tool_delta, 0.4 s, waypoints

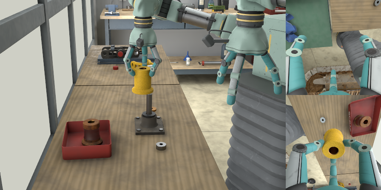R 1 337 1155, 0 100 0, -81 0 59, 50, tips 0 -34 146, 30 18 146, -26 15 145. L 238 276 796, 0 100 0, -46 0 89, 142, tips 0 82 147, 71 -41 147, -71 -41 147. Base. Camera 1448, 0 34 94, 100 0 0

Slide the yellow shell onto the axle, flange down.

R401544507500499500485t500533485i462474474m534481479 L499500500500500500500 B500500500
